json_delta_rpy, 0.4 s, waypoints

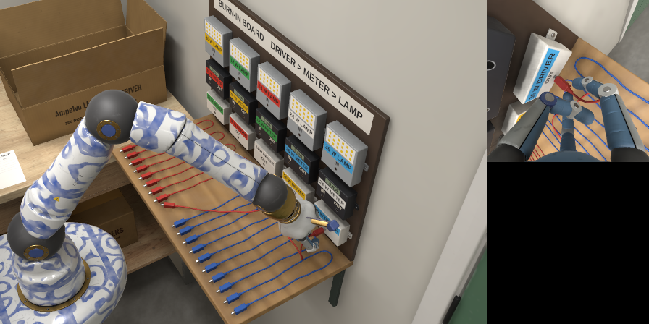R 605 -236 70, 55 0 -84, -84 -1 -55, 25, tips 0 28 102, 15 8 146, -14 8 146. Base. Camera 25 -831 1053, 40 61 -68, 85 -53 2

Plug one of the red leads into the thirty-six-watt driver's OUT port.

{"arm": {"position": {"x": 0.9, "y": -0.3, "z": -0.6}, "rotation": {"roll": -0.1, "pitch": -0.2, "yaw": -0.4}, "grip": 0.00, "thumb": {"thumb_x": 0.0, "thumb_y": -0.1, "thumb_z": -0.1}, "index": {"index_x": -18.5, "index_y": -9.4, "index_z": -11.2}, "middle": {"middle_x": 18.2, "middle_y": -9.5, "middle_z": -11.3}}, "base": {"forward": 0.3, "left": 0.0, "turn_left": 0.1}}
